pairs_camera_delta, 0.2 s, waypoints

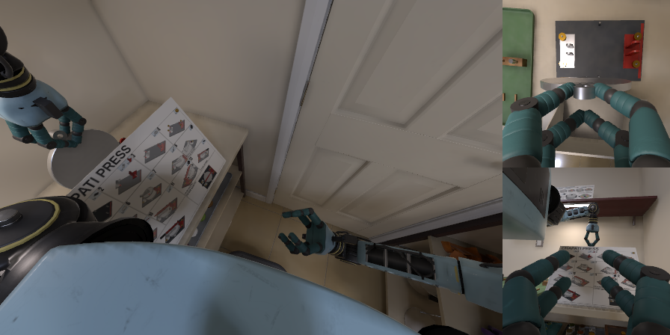R 97 144 416, -84 -43 -33, 25 -84 47, 36, tips 19 -26 131, 19 26 131, -19 26 131, -19 -27 131. L -417 -68 377, -28 47 84, 29 -79 54, 17, tips 19 14 130, 19 -19 131, -19 -7 129, -19 3 129. Base. Head 17 57. Camera 1398, 0 -54 -84

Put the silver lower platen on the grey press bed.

R: position x=+1 y=+0 z=+0 rotation rx=+0.1 ry=+0.0 rz=-0.1 grip=+1 thumb thumb_x=+0 thumb_y=+0 thumb_z=+0 index index_x=+0 index_y=+0 index_z=+0 middle middle_x=+0 middle_y=+0 middle_z=+0 ring ring_x=+0 ring_y=+0 ring_z=+0 | L: position x=+19 y=-11 z=+33 rotation rx=-0.1 ry=+1.0 rz=-1.2 grip=-15 thumb thumb_x=-1 thumb_y=-26 thumb_z=-14 index index_x=-1 index_y=+43 index_z=-30 middle middle_x=+0 middle_y=+35 middle_z=-28 ring ring_x=+0 ring_y=-34 ring_z=-29
